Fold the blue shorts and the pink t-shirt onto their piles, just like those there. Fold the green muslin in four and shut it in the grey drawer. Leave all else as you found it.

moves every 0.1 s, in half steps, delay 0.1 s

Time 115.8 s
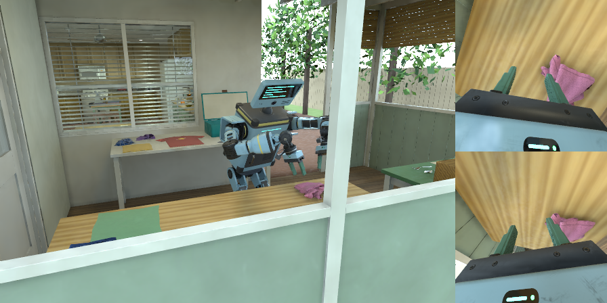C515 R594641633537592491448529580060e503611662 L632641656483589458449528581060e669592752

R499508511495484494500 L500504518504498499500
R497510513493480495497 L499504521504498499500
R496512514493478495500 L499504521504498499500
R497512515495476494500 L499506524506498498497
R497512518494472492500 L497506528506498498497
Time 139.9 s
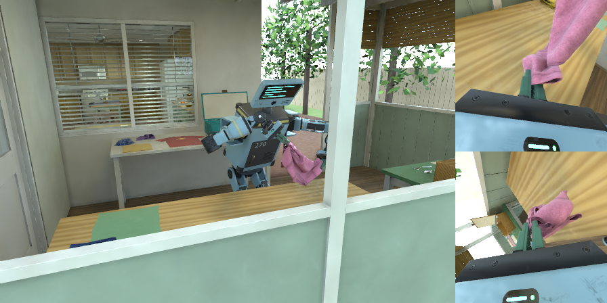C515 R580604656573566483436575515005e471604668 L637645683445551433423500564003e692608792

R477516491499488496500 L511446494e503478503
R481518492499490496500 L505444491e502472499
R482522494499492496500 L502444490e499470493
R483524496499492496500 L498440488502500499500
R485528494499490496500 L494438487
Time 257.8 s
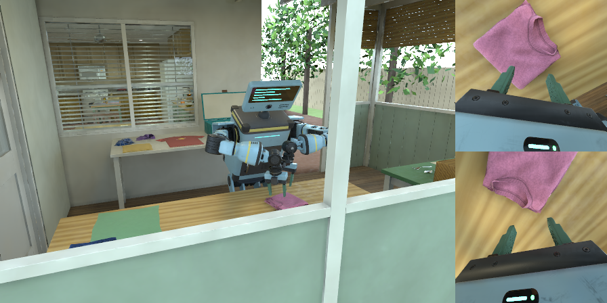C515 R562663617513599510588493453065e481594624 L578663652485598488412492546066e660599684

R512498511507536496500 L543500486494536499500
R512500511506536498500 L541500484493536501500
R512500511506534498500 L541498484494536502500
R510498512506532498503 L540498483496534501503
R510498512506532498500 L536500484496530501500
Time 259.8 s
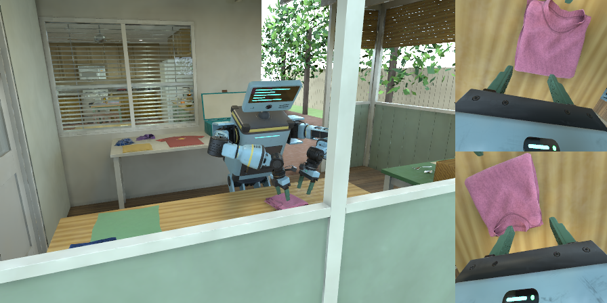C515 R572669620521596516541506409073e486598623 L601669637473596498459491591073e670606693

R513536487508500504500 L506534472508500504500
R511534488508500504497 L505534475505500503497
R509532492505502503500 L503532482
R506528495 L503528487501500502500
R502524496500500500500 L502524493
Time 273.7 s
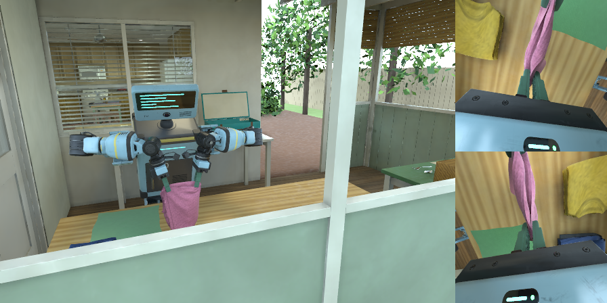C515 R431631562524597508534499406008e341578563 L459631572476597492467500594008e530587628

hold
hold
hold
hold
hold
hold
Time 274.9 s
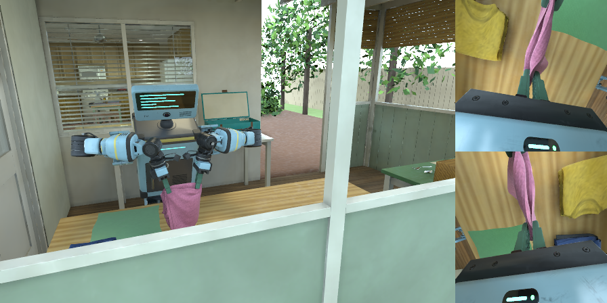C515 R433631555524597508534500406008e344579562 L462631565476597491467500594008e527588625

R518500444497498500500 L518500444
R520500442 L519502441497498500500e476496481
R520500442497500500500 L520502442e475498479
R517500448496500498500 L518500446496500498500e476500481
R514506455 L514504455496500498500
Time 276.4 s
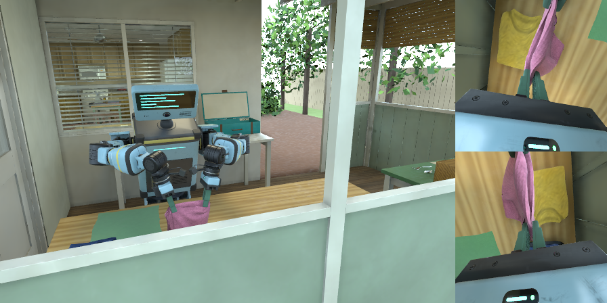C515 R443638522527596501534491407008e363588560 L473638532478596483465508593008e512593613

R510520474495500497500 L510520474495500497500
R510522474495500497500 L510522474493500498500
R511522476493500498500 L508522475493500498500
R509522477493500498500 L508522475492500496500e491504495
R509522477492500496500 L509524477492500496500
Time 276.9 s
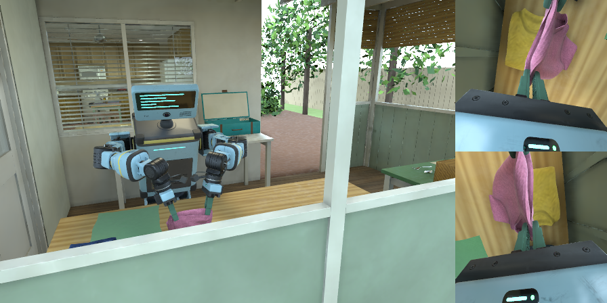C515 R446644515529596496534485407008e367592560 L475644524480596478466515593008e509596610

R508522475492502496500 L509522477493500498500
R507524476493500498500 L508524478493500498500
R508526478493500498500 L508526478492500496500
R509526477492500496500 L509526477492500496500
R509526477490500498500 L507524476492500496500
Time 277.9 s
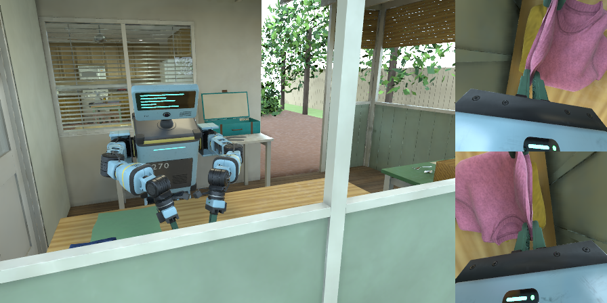C515 R450658502534592482533470411008e373601561 L480658512485592464467529590008e503605608

R506522485492500496500 L504524486492500496500
R504524486492500496500 L507524486492500496500
R504522486492502496500 L506522485492500496500
R505522488492500496500 L504520486493500498500
R504520489493500498500 L504520489493500498500
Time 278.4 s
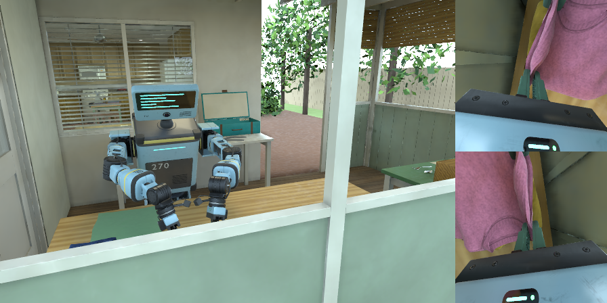C515 R452664498537590475532463413008e374605561 L481664508488590458469537587008e502609607

R502516490496500498500 L504516492493498498500
R504510492496500498500 L505512493
L502506496499500498500
hold
L500500500
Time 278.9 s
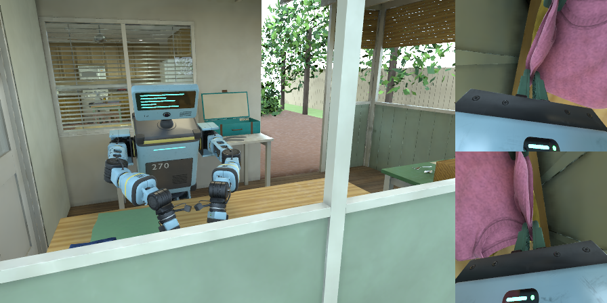C515 R453667496538588472532459414008e375607562 L482667506489588455469540586008e501610607

R500500500
hold
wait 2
R498494504 L500494503501500502500
R496488508504500502500 L498488507504500502500
R496482511507500502500 L496482511504500502500
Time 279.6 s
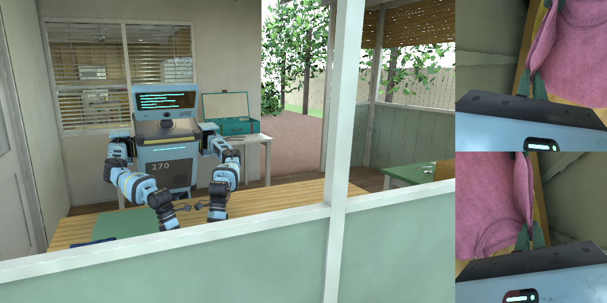C515 R452666497537589473532461414008e374606561 L482666507489589456468539587008e502610607

R496480514507500502500 L494478515506500501500
R493476516507500502500 L496474517507500502500e510476502
R493474516507500502500 L493474516508500504500
R493472516507500502500 L492474519508500504500
R494474521508500504500 L492472519507500502500
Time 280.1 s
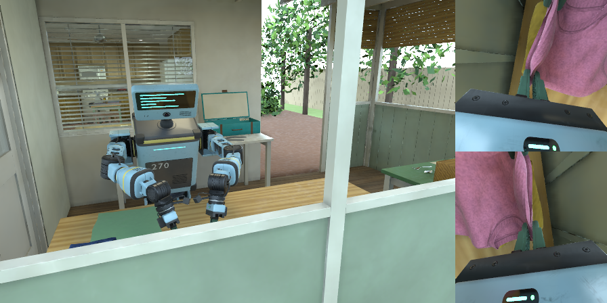C515 R450659502535591479532467411008e371601561 L480659512487591462467533589007e505605608

R492472522508500504500 L494470521507500502500
R492470522507500502500 L492470522507500502500
R491468523505500503500 L491470523507500502500
R490468526505500503500 L490468526507500502500
R492466528507500502500 L492466528505500503500
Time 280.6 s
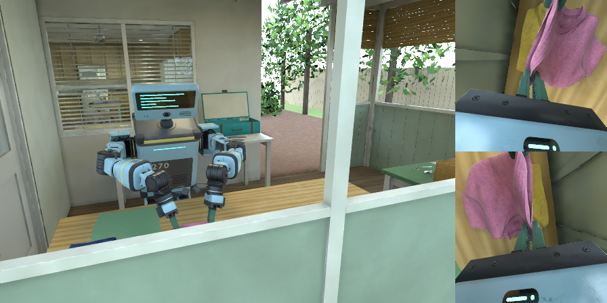C515 R448651508533593484533473409008e367595560 L478651518485593467467526591008e509600610

R490466529507500502500 L490466529505500503500
R491464530507500502500 L491464530507500502500
R488464530 L490462532507500502500e515474509
R488464530504498502500e478468502 L490464532e519474513
R488464530 L490466532e519476513
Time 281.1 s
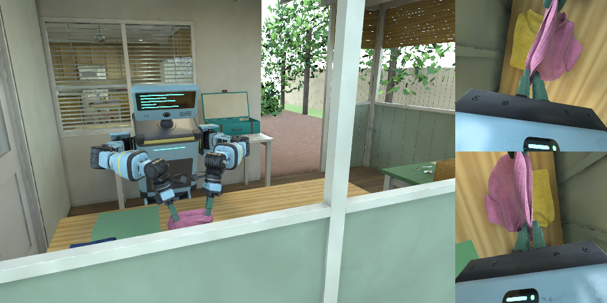C515 R445641516531594489534479408008e361589560 L475641527483594472466521592008e514594614

R491460530 L490462529
R490466532 L490464529501502502500
R488462530 L490460532
R491458530 L490456532
R490458532 L491458533
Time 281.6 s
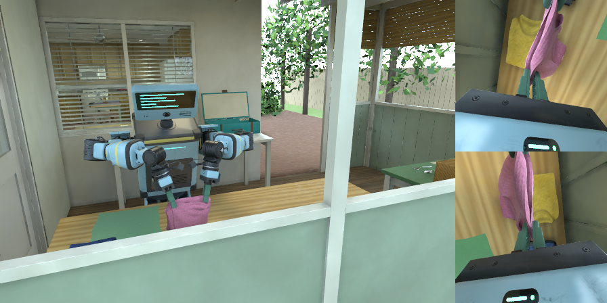C515 R443630525531594490534479408008e355581561 L472630535483594472467521592008e519588618

R489458534 L491458533
R489458534 L489458534
R488460533 L489462534
R489464534e490488503 L489466534e510474515
R488468536e482482507 L489468534
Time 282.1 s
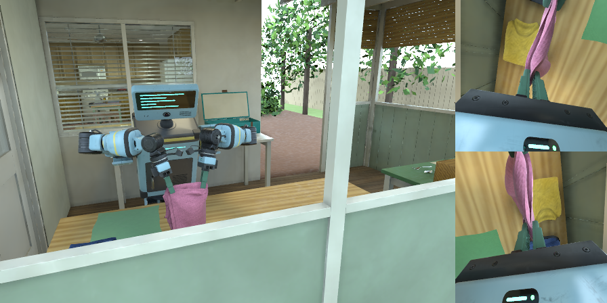C515 R440619534531594490534479408008e350575563 L469619544483594472467521592008e523582623

R488474536e482474510 L488472539
R489476537e484478508 L488476539
R489488540 L489486540
R487486541500500500500 L487486541500500500500
R486488545497500500500 L487488547499500498500
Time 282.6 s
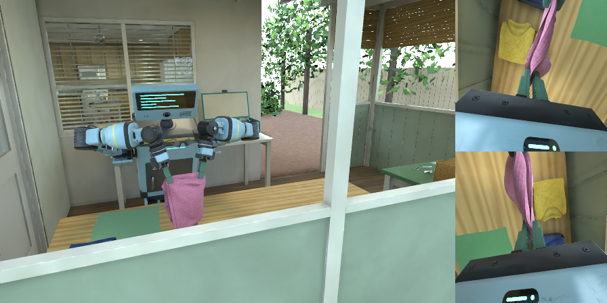C515 R437614545532594490534479408008e344570565 L466613555483594472467521592008e526578628

R484488550 L485488551497500500500
R486488553497500500500 L485488551496500498500
R486490553496500498500 L485490551496500498500
R485492551496500498500 L486492553496500498500
R484492550496500498500 L485492551496500498500
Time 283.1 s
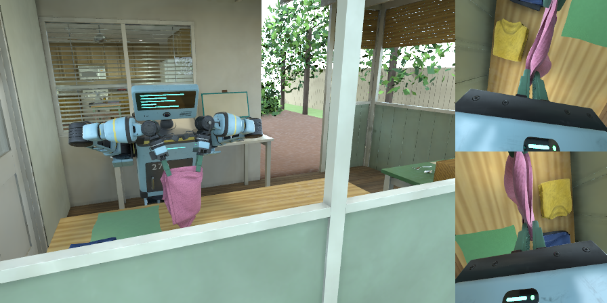C515 R433611559533593486533474409008e338566567 L462611570484593468467526591008e531575634

R485492548496500498500 L487492550496500498500e511484522
R487492547496500498500 L487494547496500498500e509484521
R487494541496500498500e489476515 L489494543497500500500e507490518
R489494534497500500500e490458526 L489494537497500500500e506490513
R493496529497500500500e492446535 L490496529
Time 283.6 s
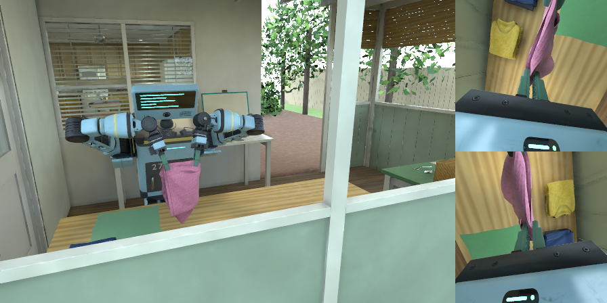C515 R429609571534592482533470410008e334560572 L459609582486592464467530589008e533572639

R493498524e493446539 L493496524499500498500
R495498512e495468525 L497498513
Re499490508
hold
hold
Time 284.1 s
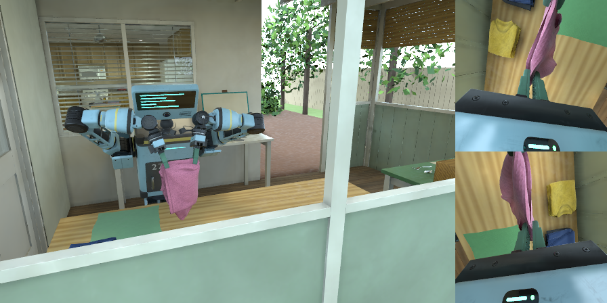C515 R428608574535592481533469411008e333552577 L458608585486592463467531589008e534571640

hold
hold
hold
hold
hold
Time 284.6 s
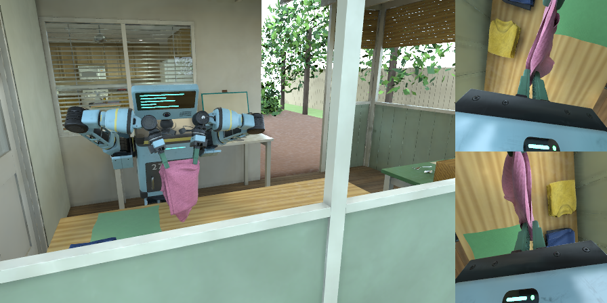C515 R428608574535592481533469411008e333552577 L458608585486592463467531589008e534571640

hold
hold
hold
hold
hold
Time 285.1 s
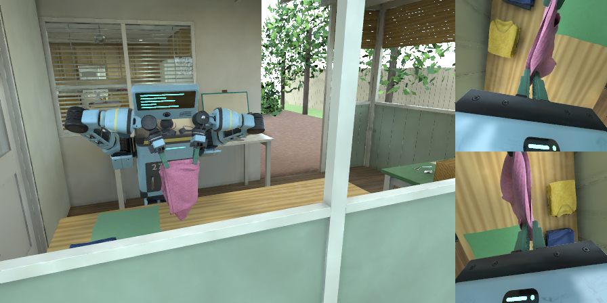C515 R428608574535592481533469411008e333552577 L458608585486592463467531589008e534571640

hold
hold
hold
hold
hold
hold
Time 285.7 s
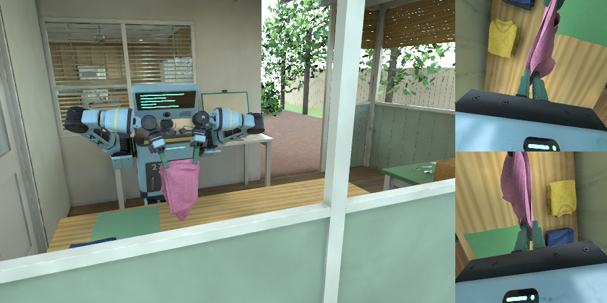C515 R428608574535592481533469411008e333552577 L458608585486592463467531589008e534571640

hold
hold
B495501500
B485502500
B474503500
B464505500
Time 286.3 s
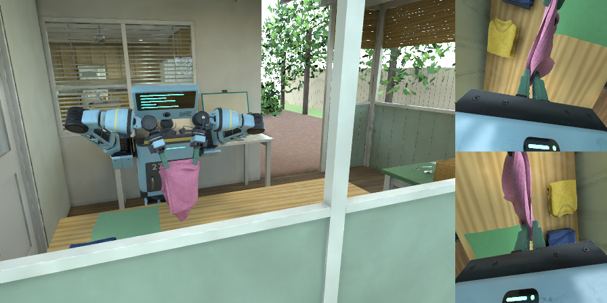C515 R428609577534592481533470410008e332552583 L457609588486592464467530589008e532571645

B455506500
R500500503 B448507500
B443507500
B439507500
B435508500
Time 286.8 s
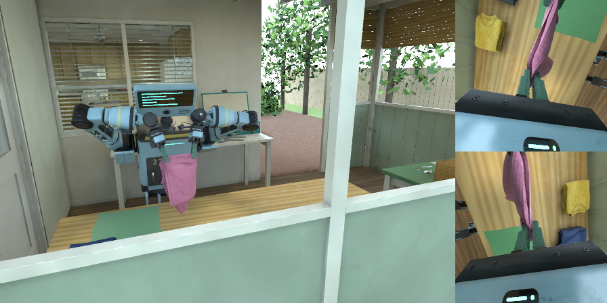C515 R422608605535592481533469411008e326552612 L451608616486592463467531589008e526571674

B434509500
B435509500
B437508500
B442507500
B447507500
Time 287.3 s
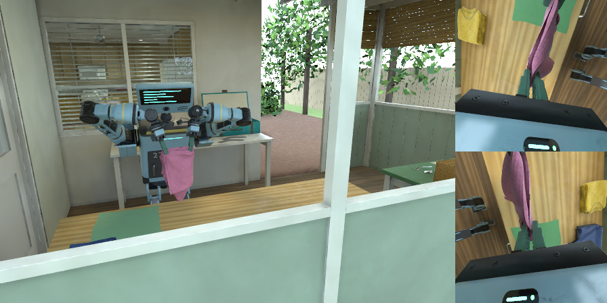C515 R414608641535592481533469411008e318552646 L443608651486592463467531589008e518571709

B455506500
B462505500
L500502497 B472503500
B483502500
B493501500
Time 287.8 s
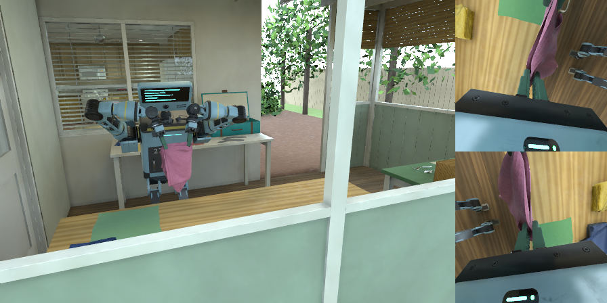C515 R409608662535592481533469411008e314552665 L438608673486592463467531589008e514571727

hold
hold
hold
hold
hold
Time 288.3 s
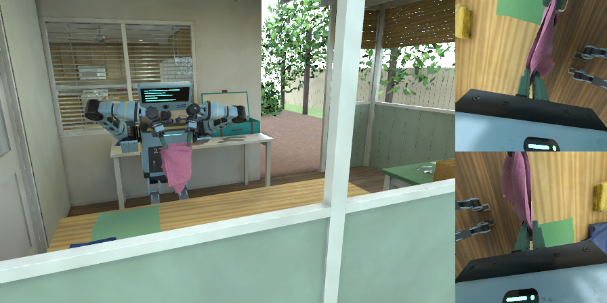C515 R409608662535592481533469411008e314552665 L438608673486592463467531589008e514571727

hold
hold
hold
hold
hold
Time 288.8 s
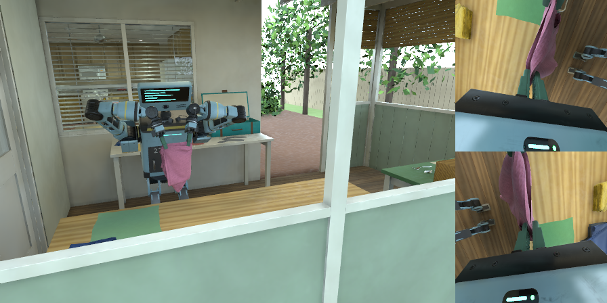C515 R409608662535592481533469411008e314552665 L438608673486592463467531589008e514571727

hold
hold
hold
hold
hold
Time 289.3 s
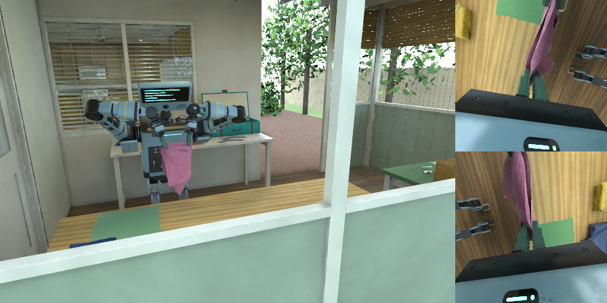C515 R409608662535592481533469411008e314552665 L438608673486592463467531589008e514571727

hold
hold
hold
R500508500501498502500 L500508500503500500500
R502516499504498502500 L500516497504500502500
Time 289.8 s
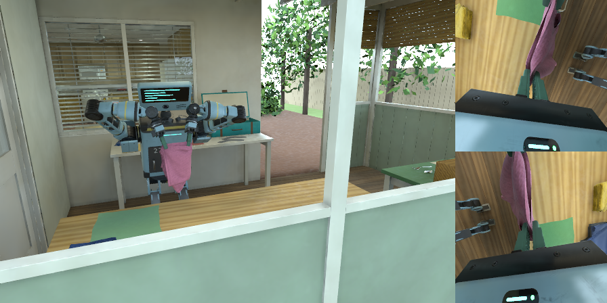C515 R409609662535592481533469411008e314553665 L438609673486592464467530589008e514571727

R502522496505496503500 L502522496505500503500
R500526497505494503500 L502526496508500504500
R500530497505494503500 L500530497508500504500
R500534497507496505500 L500532497507500502500
R500536497505496503500 L502536499507500502500
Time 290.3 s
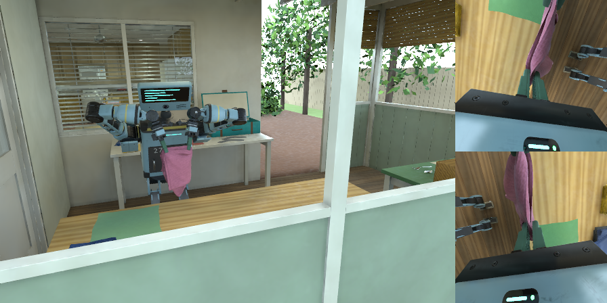C515 R409616662532594487538475411008e316557661 L438616672484594470466524591008e515576725

R502538499507496502500 L502540499507500502500
R500544500507496502500 L500544497507500502500
R499548498505496503500 L499548498507500502500e505518496
R499550498504496502500 L499552498507500502500
R500550500504496502500 L502550499505500503500
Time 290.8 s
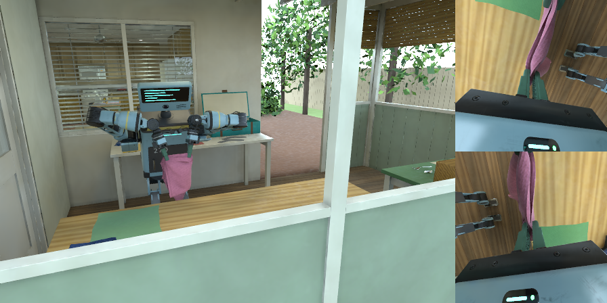C515 R410628661530595494542481411008e318563657 L439628672482595476466517593008e516582723

R499550498504498502500e510518490 L500550497504500502500
R500548497 L500548497
R500544497 L500544497
R500542497 L500542497
R500544497 L502544499
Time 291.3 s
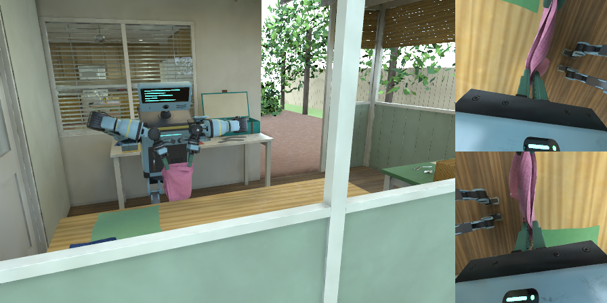C515 R410641660529596496543483411008e320569654 L439641671481596478466514593008e516590722

R500542497 L500542497
R500542497 L502542496e500516497
R500540497 L502542496
R500540497 L502538496
R502538496 L500538497
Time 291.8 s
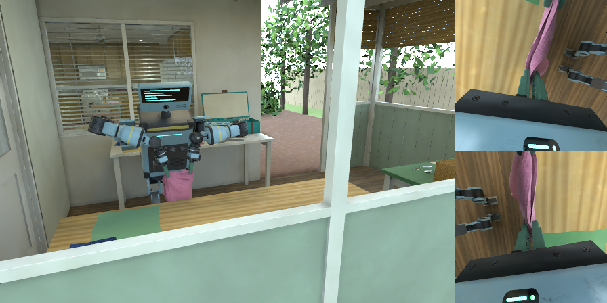C515 R410653659529596496543483411008e323574651 L439653670481596478466514593008e516595721

R502536496e511512494 L502538496
R501536494 L502536496
R502534496 L502536496
R502534493 L502536493
R504532489 L504532489
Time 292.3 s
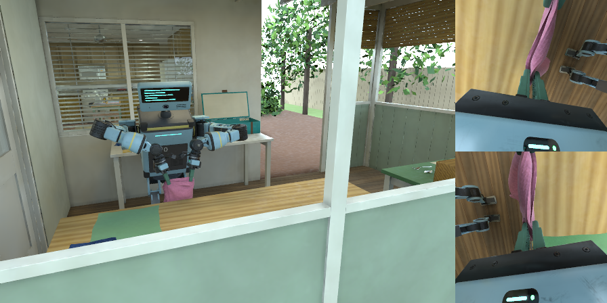C515 R410663658529596496543483411008e326579650 L439663669481596478466514593008e516601720

R504532483502500499500 L506532485
R506534479503502500500 L508532478
R508532472 L510532471
R512530470500504500500e517516496 L510530468
R512528467500504500500 L512528467
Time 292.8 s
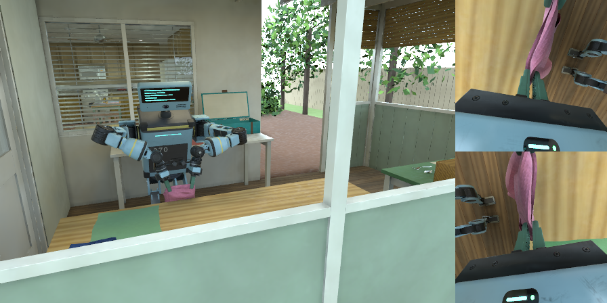C515 R412672652529596497542484410008e329585648 L441672663481596478466514593008e514606718

R513524466500504500500 L513524469
R512518467502504499500 L512518467e491504489
R512514467502504499500 L512514467e491502489
R512512467499504498500 L512510467e490506490
R513510466499504498500 L511508466e490504490
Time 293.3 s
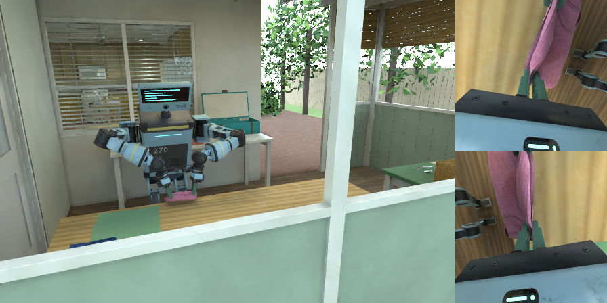C515 R415678643529596497538485409008e332590647 L445678654481596478466514593008e512608715

R512508464499504498500 L511510466497500500500
R510508468497504500500 L512510467496500498500
R512506470496504498500 L512504470496500498500
R510504474 L509504477
R505504481499502498500 L508504481497500500500
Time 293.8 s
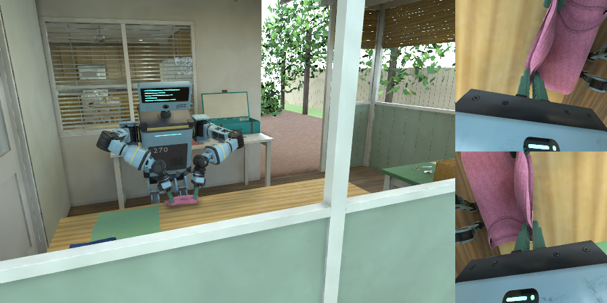C515 R419680634530595494535483408008e334594647 L448680645481595476466516593008e509610713

R502502490 L504502489
hold
L500500500
hold
hold
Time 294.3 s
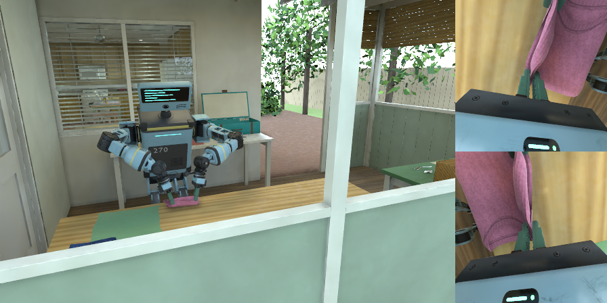C515 R419680632530595493534482408008e335594647 L448680643481595475466517592008e509610713

hold
hold
hold
hold
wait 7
B502500500
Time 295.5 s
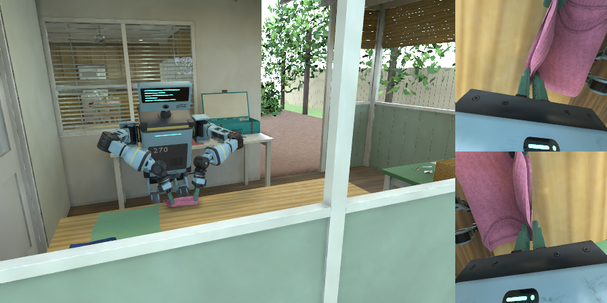C515 R419680632530595493534482408008e335594647 L448680643481595475466517592008e509610713

B510500500
B522500500
B536501500
B547501500
R503504495501500502500 B554501500
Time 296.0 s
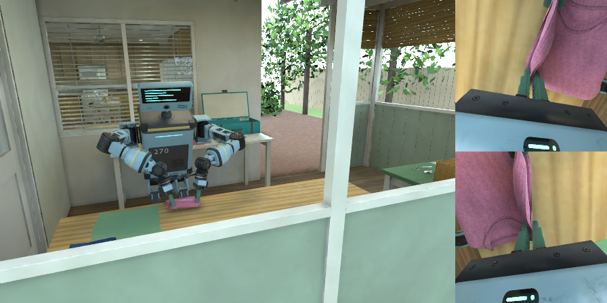C515 R424680619531595493534482408008e340594633 L453680629481595475466518592008e514610699

R500502497 B559502500
B562502500
B561501500
B556501500
B550501500
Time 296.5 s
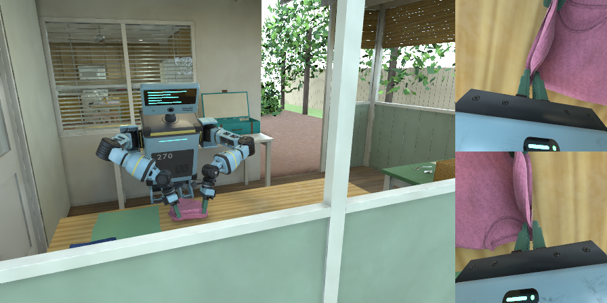C515 R436681587530595493534483408008e352594602 L465681598481595475466517592008e526610668

B542501500
B530501501
B518501501
hold
hold
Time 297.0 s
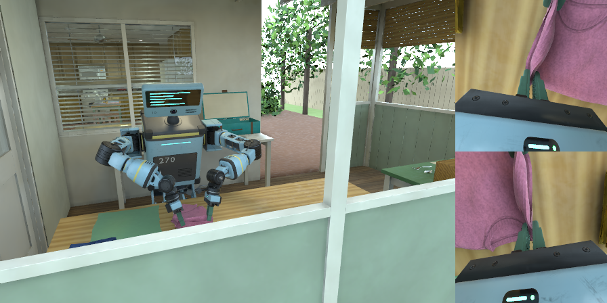C515 R442681574530595494534483408008e357594588 L471681584481595476466517592008e531610655

hold
hold
hold
hold
hold
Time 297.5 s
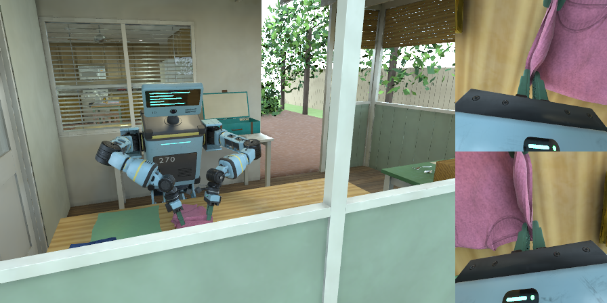C515 R442681574530595493534483408008e357594589 L471681585481595475466517592007e531610655

hold
R500504497496500498500 L500504497496500498500
R502508496489502496500 L502508496489500496500
R502510493488502495500 L503510495488502495500
R503508495488500495505e494508499 L502508493489502496505
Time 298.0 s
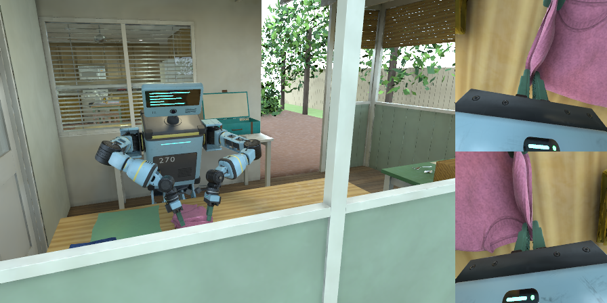C515 R442682573532594487533476409008e357594589 L471682584484594469467524591007e532611656

R502506493490500498500e496518498 L502506493492500496500
R504502492494502499511 L502502493495498497507
R504498492496502501500e502514499 L504498492496498495500
R504496492494502502511e504512499 L504496489498500494511
R504498489495502504500e510506500 L504498489498500494500
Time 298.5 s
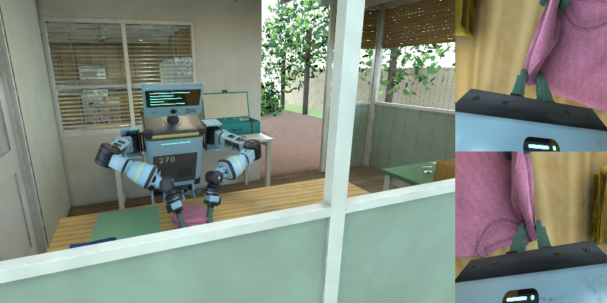C515 R443682571532593480532470410031e357597588 L472682582488593465468530590031e531611655

R505498488495500504504 L502498490499498496505
R504498489497500503500 L504498489502498496500
R504500489498502504500 L505500488
R506500485 L506500485500500497500
R507500484 L506500485
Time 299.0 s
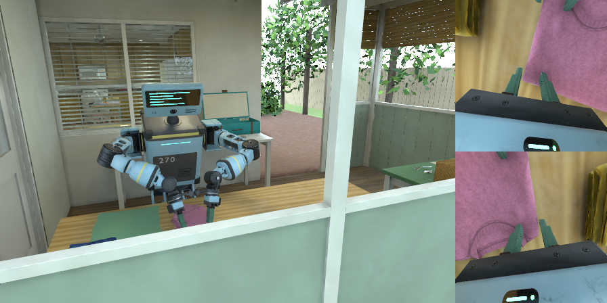C515 R444682568529593478532469411035e360597589 L473682579491593465468531590036e529610653

R506500482500500503500 L506500482500498497500
R506500482500500503503 L506500482500498497503
R508500481 L506500482
R508500481498500501500 L508500481
R506502482 L506500482502500499500
